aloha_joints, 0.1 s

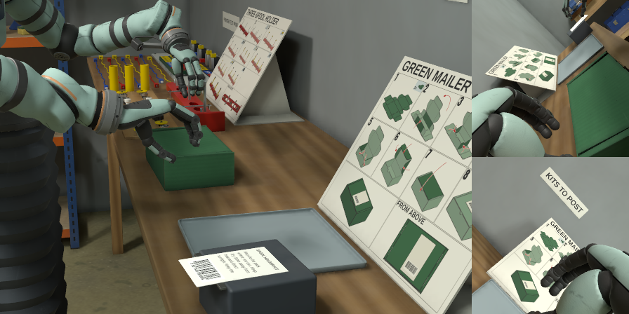R joints -18 84 -19 132 -26 -39 117, 379 -342 151, 57 9 -81, 80 12 58, 30, tips 13 18 104, 18 60 106, 3 60 105. L joints 26 43 -23 108 98 -71 -13, 444 136 139, 11 -25 -96, -37 89 -28, 30, tips 13 -18 104, 18 -60 105, 4 -61 105. Torso joints 349. Base. Camera 284 -1376 446, 16 94 -29, 99 -17 0
[0.452, 0.756, -0.404, 1.879, 1.708, -1.244, -0.221, 0.37, 0.013, -0.018, 0.104, 0.018, -0.060, 0.105, 0.004, -0.061, 0.105, -0.315, 1.471, -0.336, 2.310, -0.453, -0.672, 2.046, 0.37, 0.013, 0.018, 0.104, 0.018, 0.060, 0.106, 0.003, 0.060, 0.105, 0.349, 0.000, 0.000, 0.000]

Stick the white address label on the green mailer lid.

[0.452, 0.755, -0.405, 1.877, 1.707, -1.244, -0.221, 0.37, 0.013, -0.018, 0.104, 0.018, -0.060, 0.105, 0.004, -0.061, 0.105, -0.636, 1.426, -0.015, 2.188, -0.841, -0.420, 2.287, 0.37, 0.013, 0.018, 0.105, 0.018, 0.061, 0.106, 0.003, 0.060, 0.105, 0.349, 0.000, 0.000, 0.000]
